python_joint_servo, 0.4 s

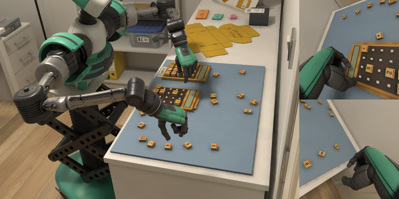R joints 109 82 -86 94 106 -64 -24, 550 -396 152, 1 0 -100, 83 55 1, 15, tips 14 26 125, 15 68 125, 7 44 74, -10 40 66, -21 39 59. L joints 99 48 -81 120 78 -68 25, 468 44 100, -8 8 -99, -66 75 11, 16, tips 15 -25 124, 15 -68 125, 6 -44 74, -10 -40 66, -21 -39 59. Torso joints 156. Base. Camera 803 -1206 844, -31 78 -55, 95 31 -9
right.servo_j([1.907, 1.437, -1.501, 1.648, 1.844, -1.120, -0.411])
right.gripper.move(0.015)
right.move_thumb(0.014, 0.026, 0.125)
right.move_index(0.015, 0.068, 0.125)
right.move_middle(0.007, 0.044, 0.074)
right.move_ring(-0.010, 0.040, 0.066)
right.move_little(-0.021, 0.039, 0.059)
left.servo_j([1.730, 0.831, -1.418, 2.090, 1.357, -1.186, 0.437])
left.gripper.move(0.016)
left.move_thumb(0.015, -0.025, 0.124)
left.move_index(0.015, -0.068, 0.125)
left.move_middle(0.006, -0.044, 0.074)
left.move_ring(-0.010, -0.040, 0.066)
left.move_little(-0.021, -0.039, 0.059)
torso.move(0.156)
base.move(0.000, 0.000, 0.000)

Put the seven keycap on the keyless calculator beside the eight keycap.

right.servo_j([1.908, 1.438, -1.500, 1.649, 1.844, -1.121, -0.411])
right.move_thumb(0.015, 0.027, 0.125)
right.move_index(0.015, 0.068, 0.126)
right.move_middle(0.006, 0.044, 0.074)
right.move_ring(-0.010, 0.040, 0.065)
right.move_little(-0.021, 0.039, 0.060)
left.servo_j([1.738, 0.657, -1.497, 1.877, 0.980, -1.324, 1.110])
left.move_thumb(0.015, -0.024, 0.124)
left.move_index(0.015, -0.069, 0.125)
left.move_little(-0.021, -0.040, 0.059)
